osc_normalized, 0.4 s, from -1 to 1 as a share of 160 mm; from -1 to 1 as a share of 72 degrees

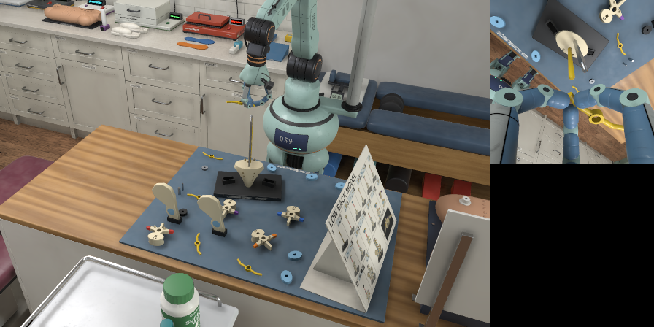R 455 -61 336, 1 -6 -100, 33 -94 6, 6, tips 0 -12 132, 10 5 132, -10 3 132. Base. Camera 1754 383 1054, -78 -27 -57, -35 93 3

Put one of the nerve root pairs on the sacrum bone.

[-0.011, 0.061, -0.036, 0.001, -0.002, 0.033, 1.00, 0.000, 0.000, 0.000, 0.000, 0.000, 0.000, 0.000, 0.000, 0.000, 0.000, 0.000, 0.000]
